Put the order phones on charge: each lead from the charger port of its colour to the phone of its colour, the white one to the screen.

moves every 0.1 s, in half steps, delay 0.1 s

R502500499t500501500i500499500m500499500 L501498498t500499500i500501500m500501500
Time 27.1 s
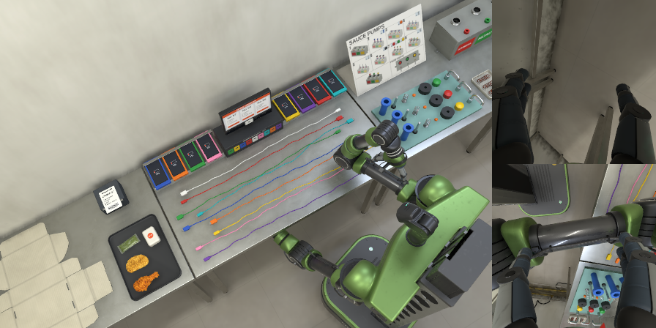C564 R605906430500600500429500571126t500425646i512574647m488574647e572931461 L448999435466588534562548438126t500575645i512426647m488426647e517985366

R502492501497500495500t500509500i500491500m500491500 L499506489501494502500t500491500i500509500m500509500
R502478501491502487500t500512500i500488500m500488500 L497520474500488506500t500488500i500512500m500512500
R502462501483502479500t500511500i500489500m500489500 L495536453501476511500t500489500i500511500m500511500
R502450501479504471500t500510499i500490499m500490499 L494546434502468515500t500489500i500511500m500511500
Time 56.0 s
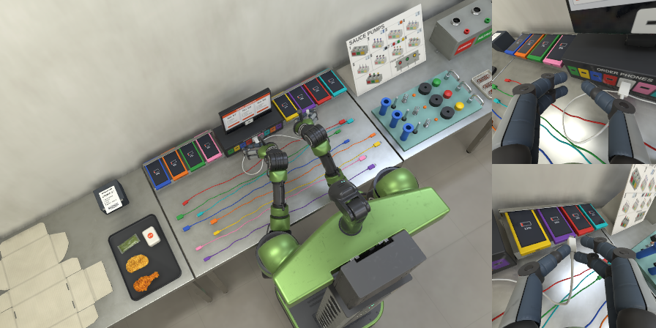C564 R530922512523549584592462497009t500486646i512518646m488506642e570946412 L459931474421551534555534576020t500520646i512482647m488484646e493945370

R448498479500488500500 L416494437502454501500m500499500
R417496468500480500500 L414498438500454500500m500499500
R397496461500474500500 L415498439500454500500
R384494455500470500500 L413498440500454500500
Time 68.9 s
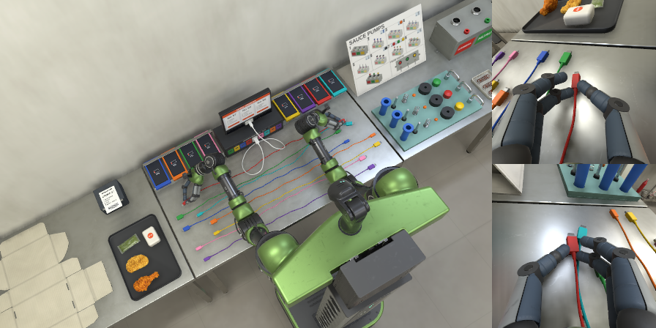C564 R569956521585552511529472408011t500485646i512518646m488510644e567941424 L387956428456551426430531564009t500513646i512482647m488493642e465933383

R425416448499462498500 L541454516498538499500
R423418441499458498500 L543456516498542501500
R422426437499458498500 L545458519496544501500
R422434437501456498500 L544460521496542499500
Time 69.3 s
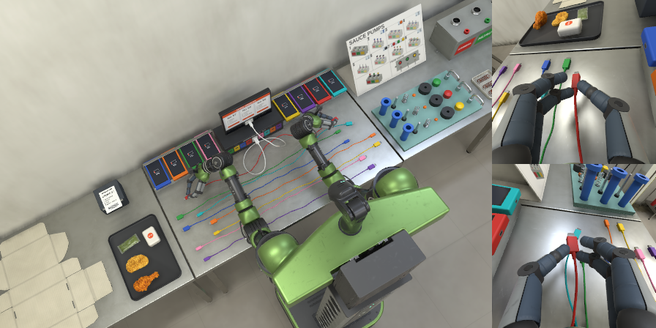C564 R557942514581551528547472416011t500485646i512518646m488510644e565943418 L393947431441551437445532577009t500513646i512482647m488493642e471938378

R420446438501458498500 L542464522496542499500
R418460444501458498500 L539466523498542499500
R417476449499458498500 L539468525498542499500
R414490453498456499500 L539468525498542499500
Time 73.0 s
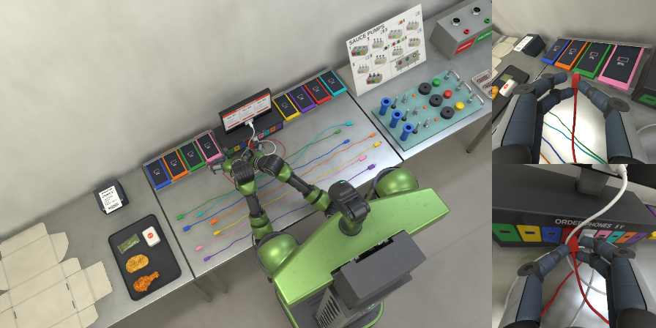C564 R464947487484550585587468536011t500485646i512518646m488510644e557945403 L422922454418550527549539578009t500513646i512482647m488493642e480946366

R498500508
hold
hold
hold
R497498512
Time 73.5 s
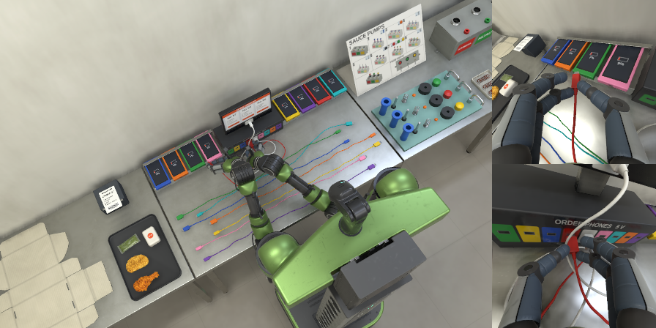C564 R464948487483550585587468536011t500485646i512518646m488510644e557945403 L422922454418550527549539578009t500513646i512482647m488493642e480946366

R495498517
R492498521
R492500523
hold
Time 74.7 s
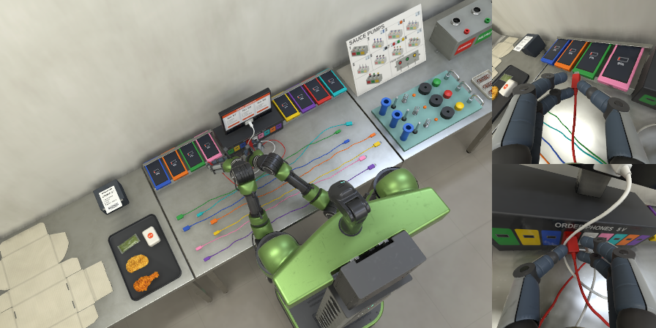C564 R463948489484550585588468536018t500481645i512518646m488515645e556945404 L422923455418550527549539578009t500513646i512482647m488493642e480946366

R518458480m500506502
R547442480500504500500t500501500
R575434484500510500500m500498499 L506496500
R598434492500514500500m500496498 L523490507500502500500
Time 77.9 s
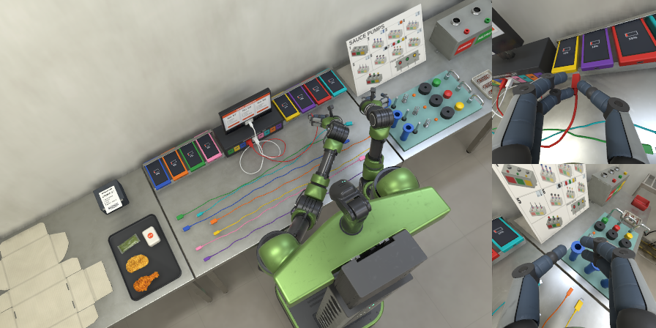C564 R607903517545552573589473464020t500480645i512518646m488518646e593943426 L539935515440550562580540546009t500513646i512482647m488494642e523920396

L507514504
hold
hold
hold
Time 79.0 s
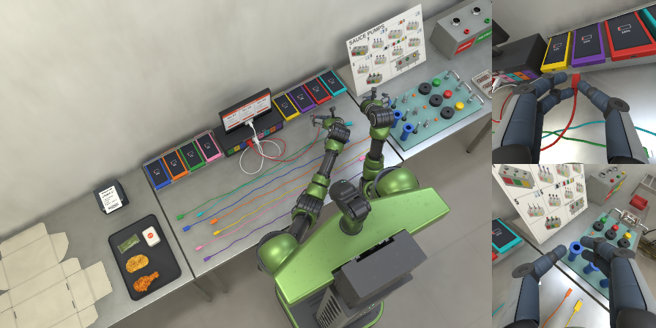C564 R607903516546552572589472464020t500480645i512518646m488518646e593943426 L541940517441550563581539544009t500513646i512482647m488494642e523920396

B500496500
B500486501
B499472501
L506500500 B499460501
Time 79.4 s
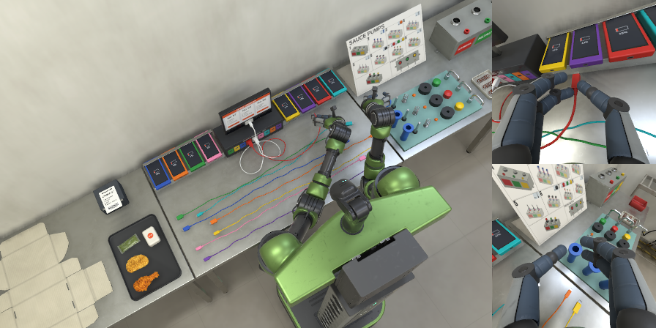C564 R609902518546552572589472464020t500480645i512518646m488518646e595943427 L543939518441550563581539545009t500513646i512482647m488494642e525920398

B499454501
B499455502
B499463501
B499476501
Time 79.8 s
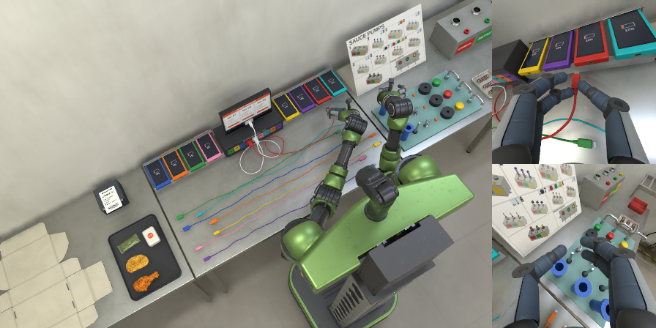C564 R627904528545552572589473464020t500480645i512518646m488518646e612943435 L561940527440550563580540545009t500513646i512482647m488494642e542920406

hold
hold
hold
hold
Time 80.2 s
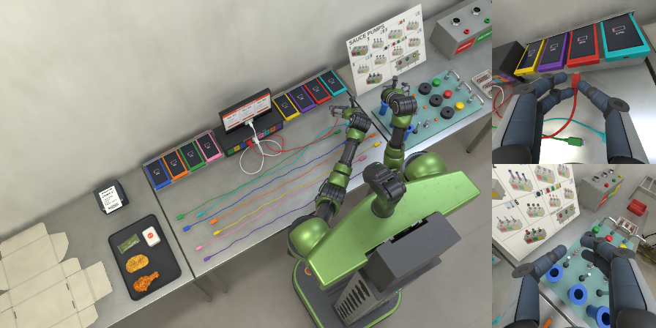C564 R629902528545552573589472464020t500480645i512518646m488518646e617943438 L563939528440550563580539545009t500513646i512482647m488494642e547920408

hold
hold
hold
hold
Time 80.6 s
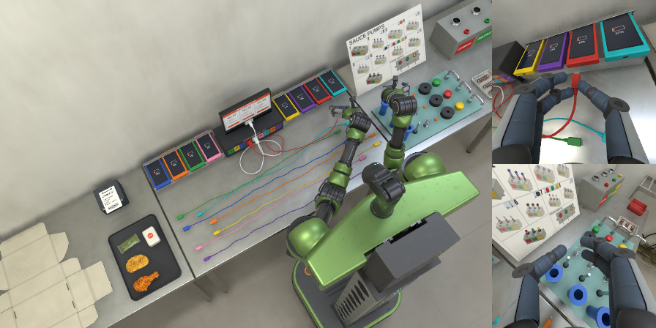C564 R630903529545552572589473464020t500480645i512518646m488518646e617943438 L564940529440550563580539545009t500513646i512482647m488494642e547920408

hold
hold
hold
hold
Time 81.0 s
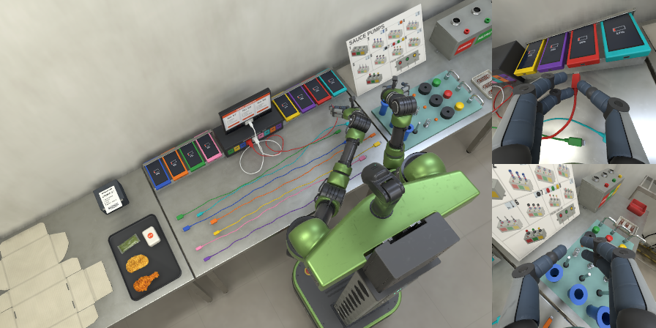C564 R630903529545552573589472464020t500480645i512518646m488518646e617943438 L564940528440550563580539545009t500513646i512482647m488494642e547920408

L498500499
L492514514
L487528532
L481538538
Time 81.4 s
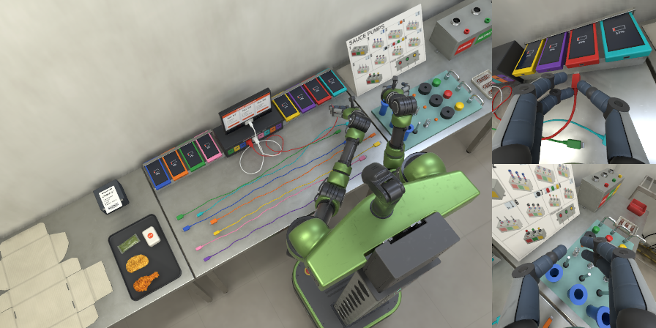C564 R630903529545552573589472464020t500480645i512518646m488518646e617943438 L563941530440550563580539545009t500513646i512482647m488494642e547919409

L480538536
L486526521
hold
L498500499
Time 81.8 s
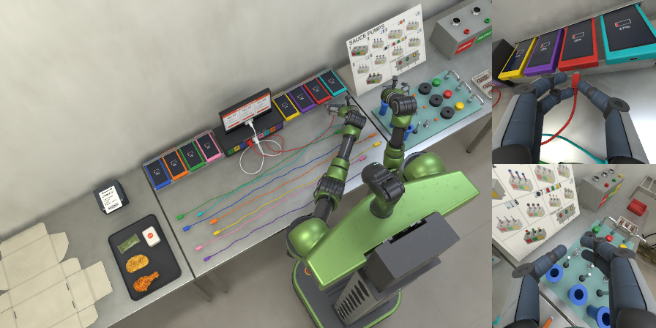C564 R630903529545552573589472464020t500480645i512518646m488518646e617943438 L560947536440550563580539545009t500513646i512482647m488494642e546915413

hold
hold
L495498505
L491498510499500498500
L488498511
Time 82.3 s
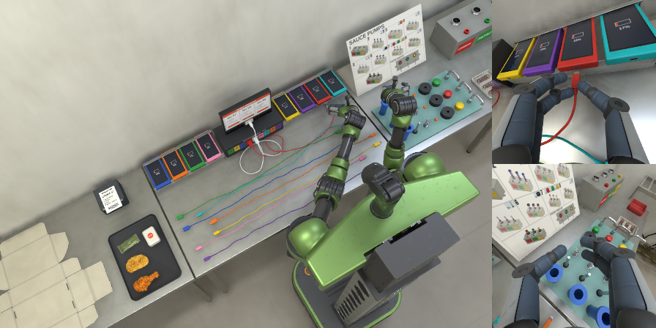C564 R630903529545552573589472464020t500480645i512518646m488518646e617943438 L560947536440550563580539545009t500513646i512482647m488494642e546914413

L492498508
L495498505
L496498501
L496498501
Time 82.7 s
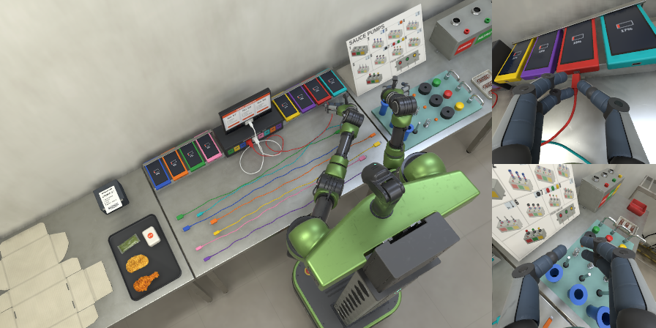C564 R630903529545552573589472464020t500480645i512518646m488518646e617943438 L559948538441551562581539545009t500513646i512482647m488494642e546912415

hold
L495498505
L491500504
hold
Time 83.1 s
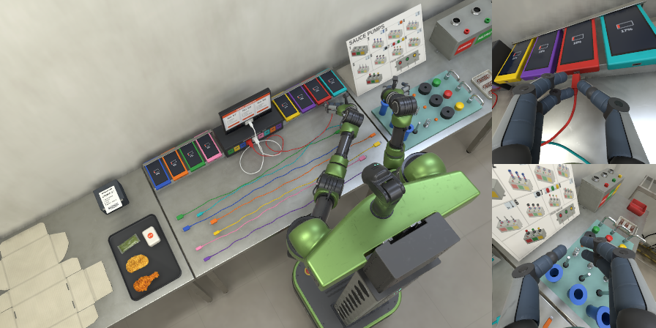C564 R630903529545552573589473464020t500480645i512518646m488518646e617943438 L559948539441551562581539545009t500513646i512482647m488494642e546912415

hold
hold
L490498506
L487498511
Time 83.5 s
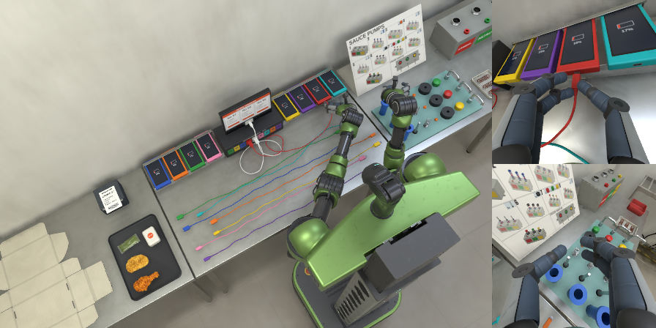C564 R630903528545552573589473464020t500480645i512518646m488518646e617943438 L559948539441552562581539544009t500514646i512482647m488494642e545912416

L484498514
L484500514
L487500511
hold
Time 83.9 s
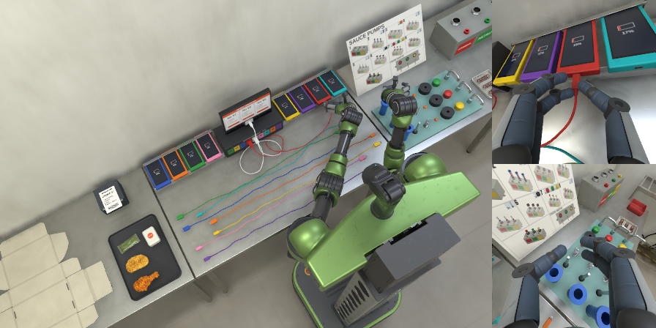C564 R630903528545552573589473464020t500480645i512518646m488518646e617943438 L558948540441552562581539544009t500514646i512482647m488494642e545910417

hold
hold
L493500502t500493498m500514492
L499500498t500500501m500501500
Lt500502500i500498500m500499500
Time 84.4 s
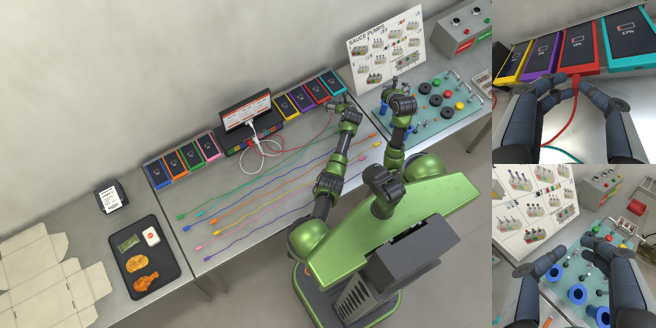C564 R630903528545552573589473464020t500480645i512518646m488518646e617943438 L558947540441552562581539544010t500514646i512482647m488494642e545910417

L499496496t500503500i500497500m500497500
L502478486t500503499
L506456471i500501500m500497501
L498440441502494501500m500499500
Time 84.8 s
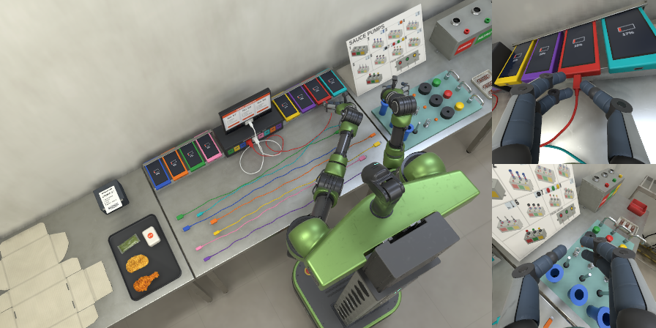C564 R629903529545552573589472464020t500480645i512518646m488518646e617943438 L558946539441551562581539545016t500518646i512479647m488491642e545911416

L481436414502486501500t500502500m500497502
L461440395502480501500m500495503
L447446392502478501500t500501500m500493504
L432458394502474501500m500494503
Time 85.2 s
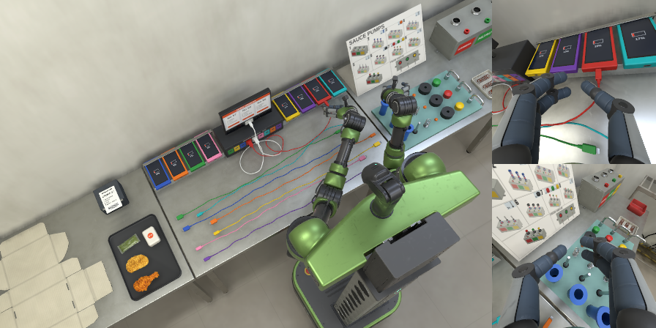C564 R630903529545552573589473464020t500480645i512518646m488518646e617943438 L554935525437551558577538551018t500520646i512481647m488488644e544922408

L418470400502472501500
L404482406502470501500m500497501
R495496495500502500500 L395492414502468501500
R479490479500508500500 L390498417502468501500
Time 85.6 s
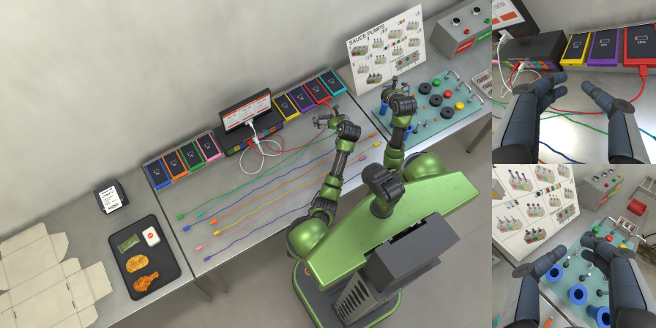C564 R630903529545552572589473464020t500480645i512518646m488518646e617943438 L540930507429550548569537563020t500520646i512482647m488483646e539932398

R456484463500516500500 L390498419502468501500
R428484446501528498500 L390500419502468501500
R405494438499534498500 L390498419502468501500
R395522445499536498500 L389500421502468501500
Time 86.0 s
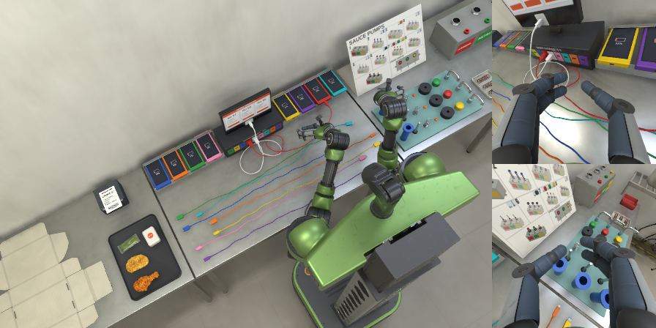C564 R621901522553552567584472454020t500480645i512518646m488518646e612943438 L520930493421550535556536575021t500520646i512482647m488482646e533939390

R395552460498536499500 L391500422502468501500
R397574473499534498500 L393500422501468502500
R400584480499532498500 L393498422502470501500
R400586480501530498500 L392498420502470501500
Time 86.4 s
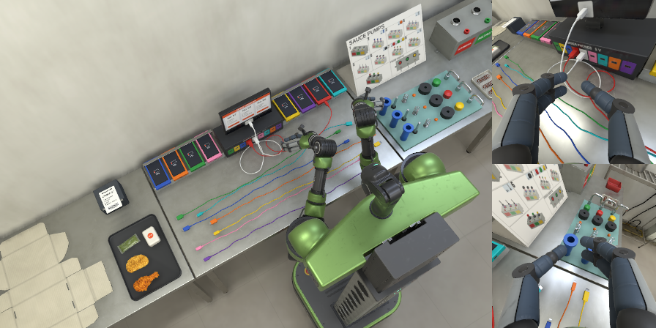C564 R603910516567552553572471438020t500480645i512518646m488518646e600946430 L501930479415549520540535584021t500520646i512482647m488482646e526944384

R402586481501530498500 L392498420502470501500
R402586481500530500500 L391498422502470501500
R401586482500530500500 L391498422502470501500
R400586484500530500500 L391500422502470501500
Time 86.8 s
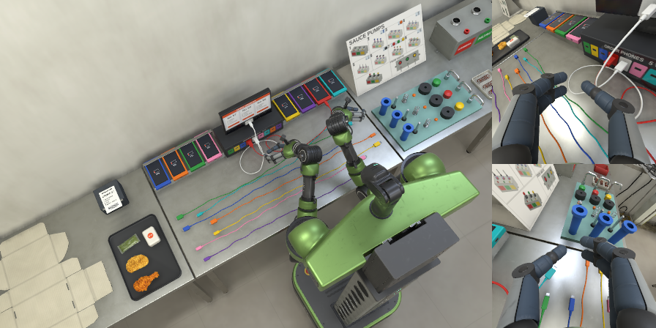C564 R586926512576552539559470425020t500480645i512518646m488518646e594947424 L481930465413550505525534591021t500520646i512482647m488482646e520947377

R401588482498530499500 L391500422502470501500
R408590480498530499500 L391500422502470501500
R419592477498530499500 L393498422502470501500
R438580478500528500500 L394498420502468501500
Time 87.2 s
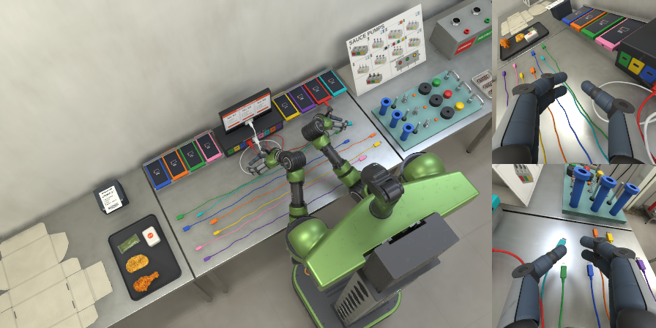C564 R569942509583551524544468416020t500480645i512518646m488518646e586944424 L462930451414550490508533594021t500520646i512482647m488482646e515949372

R457562482500522500500 L393498422502470501500
R479538488500514500500 L391498422502470501500
L393498422502470501500
L394498420502470501500
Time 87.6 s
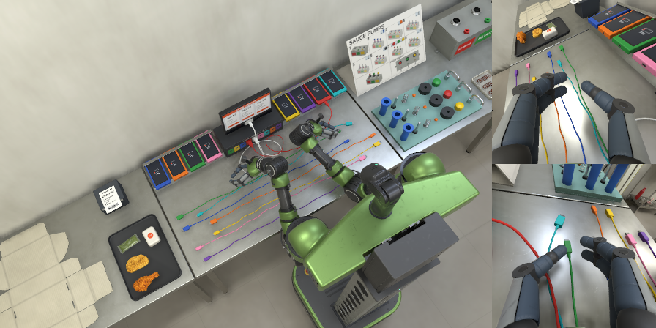C564 R561953506585551513533468411020t500480645i512518646m488518646e580942426 L442930437417550475490531594021t500520646i512482647m488482646e510949369

L393498422502470501500
L391500422502470501500
L390502425502470501500
L387512437502472501500
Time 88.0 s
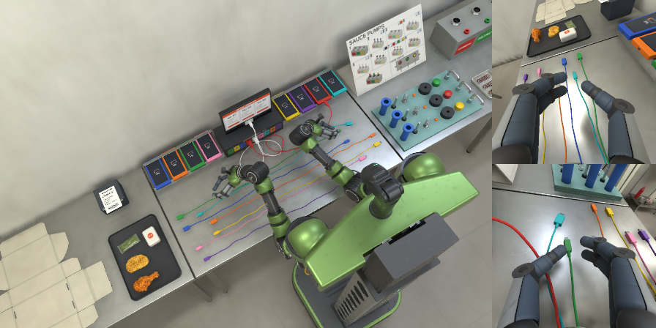C564 R561953506585551513532468411020t500480645i512518646m488518646e580942426 L423931423423551461473530591021t500520646i512482647m488482646e504949368

L383526450501472502500
L382542469501474502500
L386558484502476501500
L393572490504476501500
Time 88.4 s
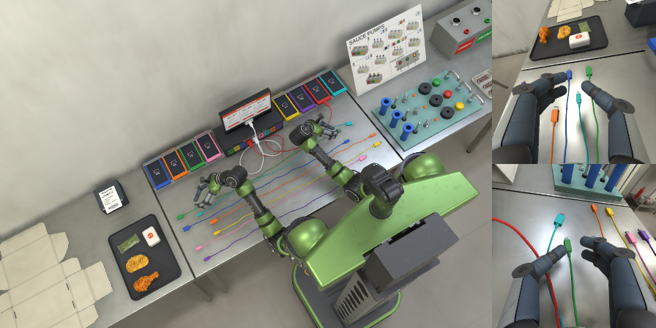C564 R561953506585551513532468411020t500480645i512518646m488518646e580942426 L402936415431551448458529586021t500520646i512482647m488482646e495947370

L406580488504474501500
L428576484502476501500
L452562485502480501500
L476536491
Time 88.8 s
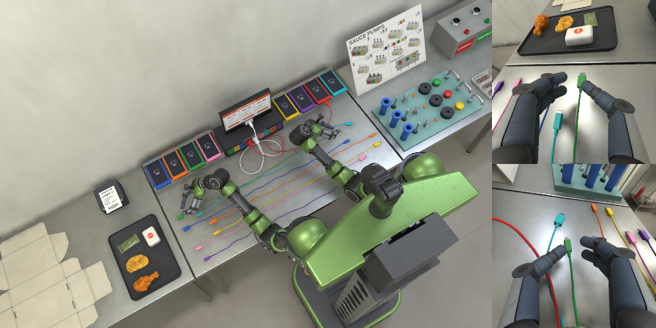C564 R561953506585551513532468411020t500480645i512518646m488518646e580942426 L386950413440552439445529578021t500520646i512482647m488482646e487943374

L491516495
hold
hold
hold
hold
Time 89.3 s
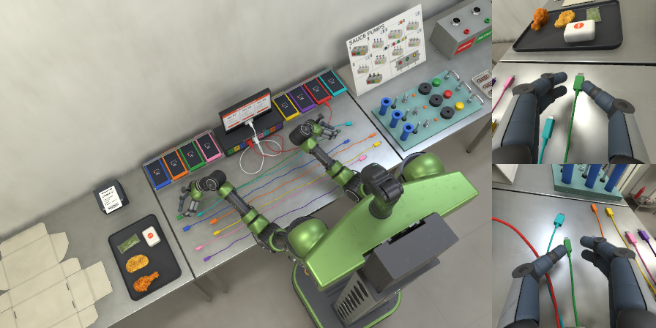C564 R561953506585551513532468411020t500480645i512518646m488518646e580942426 L384953412442552437442528577021t500520646i512482647m488482646e485942374

hold
R504500501 L506498502
hold
R504500501 L506498502
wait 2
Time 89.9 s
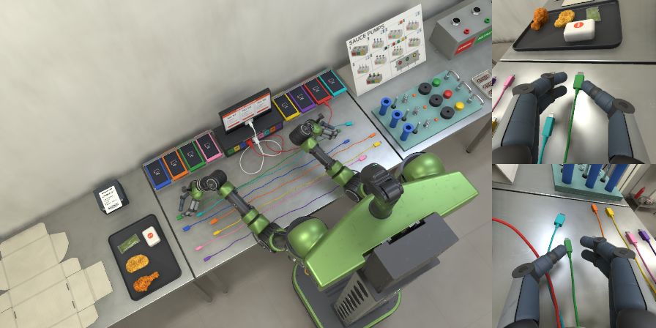C564 R561953507585551513532468411020t500480645i512518646m488518646e580942426 L384953412442552437442528577021t500520646i512482647m488482646e485942374

hold
R507512504 L493508494
R512526508 L485520487
R515532504 L487528488
R515528500 L493528494
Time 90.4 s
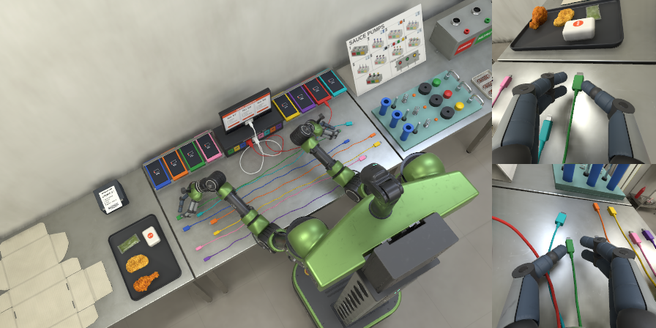C564 R563956508585551513532468411020t500480645i512518646m488518646e581942426 L383955411442552437442528577021t500520646i512482647m488482646e485942374

R511516497501498502500 L501518498
hold
Lt500500499
Rt500500501
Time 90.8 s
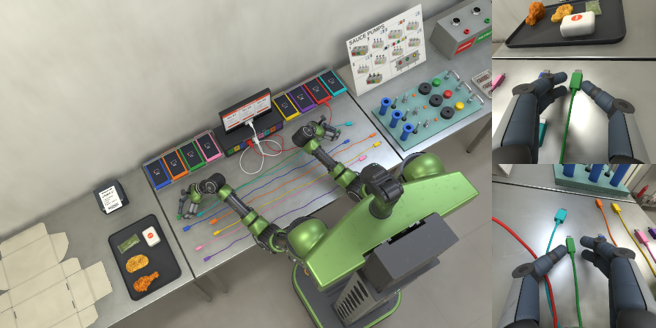C564 R564958507585551514533469411020t500481645i512518646m488518646e583943425 L382958411442552437442528577021t500519646i512482647m488482646e485943373

hold
Lm500510500
Lm500526487
Lt500481496m500524487
Lm500523486
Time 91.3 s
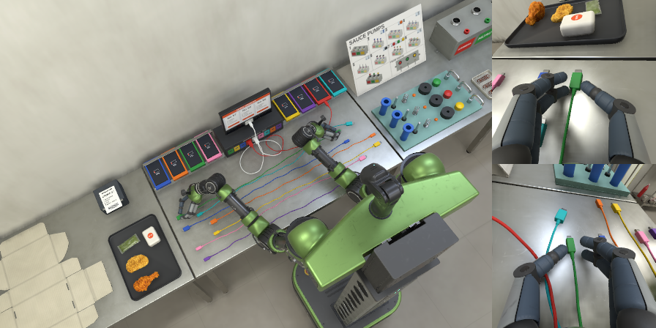C564 R564958507585551514533469411019t500482646i512518646m488518646e583943425 L382959411442552437442528577017t500519645i512482647m488489646e485943373

L501500498t500481496m500526482
Rt500498500 Lt500485496m500528482
R502502499
hold
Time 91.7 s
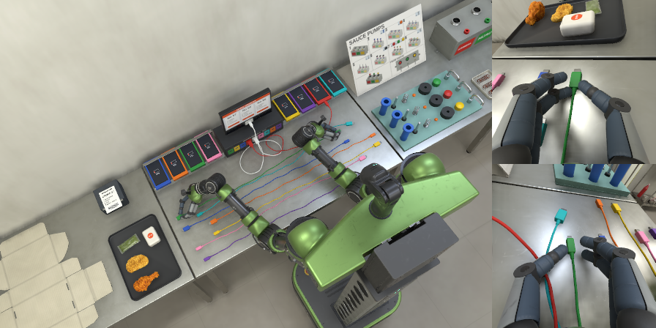C564 R564958507585551514533469411019t500482645i512518646m488518646e583943425 L382959411442552437442528577012t500515646i512482647m488491644e485943373

Rt500498501
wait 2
Rt500499500m500481494
Rt500511499m500474487
Rt500519495
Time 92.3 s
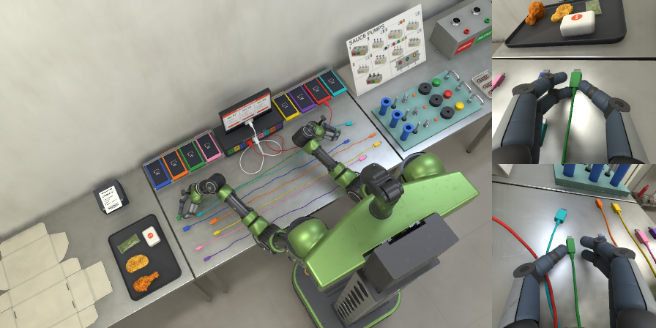C564 R564958507585551514533469411018t500482645i512518646m488516646e583943425 L382959411442552437442528577012t500515647i512482647m488491644e485943373

Rm500484488
Rm500476483
Rm500473481
Rt500512496
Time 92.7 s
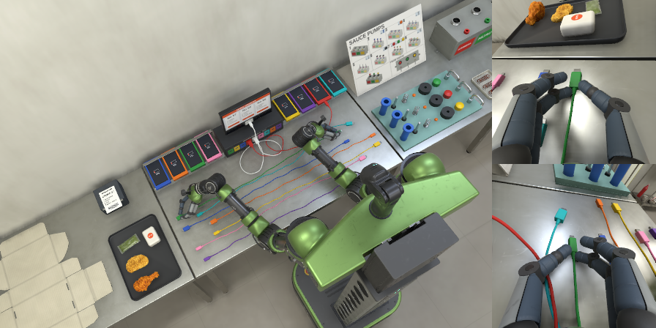C564 R564959507585551514533469411008t500488645i512518646m488508642e583943425 L382959411442552437442528577012t500515647i512482647m488491644e485943373

hold
hold
L501498498t500493498m500515492
L501496498t500499500m500501500
